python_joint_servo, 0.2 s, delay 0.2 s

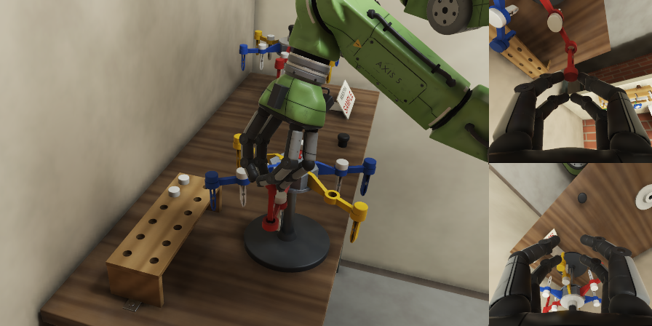R joints 40 -20 78 54 122 146 33, 387 -455 235, 0 0 -100, 67 75 0, 29, tips 18 -23 146, 18 23 146, -18 23 146, -18 -23 147. L joints -11 -38 64 94 100 144 95, 412 227 253, 20 34 -92, -87 49 -1, 18, tips 18 17 147, 18 -17 146, -18 -9 143, -18 7 143. Torso joints 820. Base. Camera 273 814 647, 24 -82 -52, -95 -30 3
right.servo_j([0.699, -0.354, 1.355, 0.948, 2.123, 2.544, 0.582])
right.gripper.move(0.029)
right.move_thumb(0.018, -0.023, 0.146)
right.move_index(0.018, 0.023, 0.146)
right.move_middle(-0.018, 0.023, 0.146)
right.move_ring(-0.018, -0.023, 0.147)
left.servo_j([-0.195, -0.659, 1.123, 1.645, 1.742, 2.507, 1.661])
left.gripper.move(0.018)
left.move_thumb(0.018, 0.017, 0.147)
left.move_index(0.018, -0.017, 0.146)
left.move_middle(-0.018, -0.009, 0.143)
left.move_ring(-0.018, 0.007, 0.143)
torso.move(0.820)
base.move(0.000, 0.000, 0.000)

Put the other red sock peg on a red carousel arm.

right.servo_j([0.699, -0.356, 1.356, 0.949, 2.123, 2.544, 0.582])
right.move_middle(-0.018, 0.022, 0.146)
left.servo_j([-0.191, -0.604, 0.961, 1.688, 1.844, 2.392, 1.779])
left.gripper.move(0.003)
left.move_thumb(0.018, 0.010, 0.145)
left.move_index(0.019, -0.008, 0.143)
left.move_ring(-0.018, 0.008, 0.144)
